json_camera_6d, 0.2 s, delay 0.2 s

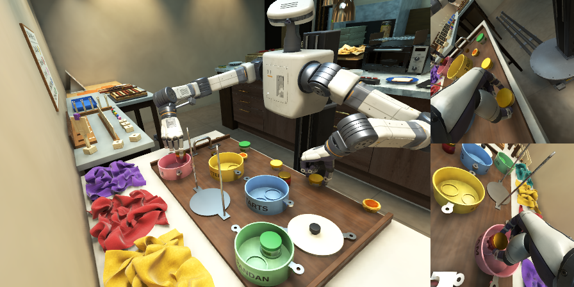R -135 36 883, 10 90 43, 26 40 -88, 21, tips 15 21 124, 15 72 126, 6 44 68, -10 41 61, -22 40 55. L 325 109 736, 10 90 43, 54 31 -78, 27, tips 15 -18 124, 15 -76 126, 6 -43 74, -10 -40 66, -22 -39 59. Base. Camera 488, -10 -90 -43
{"right": {"position": [-0.135, 0.036, 0.883], "rotation": [0.960, -0.201, 0.194, 0.261, 0.396, -0.880], "gripper": 0.021, "thumb": [0.015, 0.021, 0.124], "index": [0.015, 0.072, 0.126], "middle": [0.006, 0.044, 0.068], "ring": [-0.010, 0.041, 0.061], "little": [-0.022, 0.040, 0.055]}, "left": {"position": [0.325, 0.109, 0.736], "rotation": [0.833, -0.311, 0.458, 0.544, 0.308, -0.780], "gripper": 0.027, "thumb": [0.015, -0.018, 0.124], "index": [0.015, -0.076, 0.126], "middle": [0.006, -0.043, 0.074], "ring": [-0.010, -0.040, 0.066], "little": [-0.022, -0.039, 0.059]}, "base": [0.000, 0.000, 0.000]}

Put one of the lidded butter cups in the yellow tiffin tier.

{"right": {"position": [-0.131, 0.065, 0.898], "rotation": [0.960, -0.200, 0.194, 0.260, 0.396, -0.881], "gripper": 0.006, "thumb": [0.016, 0.027, 0.124], "index": [0.016, 0.066, 0.125], "middle": [0.006, 0.044, 0.068], "ring": [-0.010, 0.041, 0.061], "little": [-0.021, 0.040, 0.055]}, "left": {"position": [0.325, 0.109, 0.736], "rotation": [0.833, -0.311, 0.458, 0.544, 0.308, -0.780], "gripper": 0.025, "thumb": [0.015, -0.019, 0.124], "index": [0.015, -0.072, 0.126], "middle": [0.006, -0.043, 0.074], "ring": [-0.010, -0.040, 0.065], "little": [-0.021, -0.039, 0.059]}, "base": [0.000, 0.000, 0.000]}
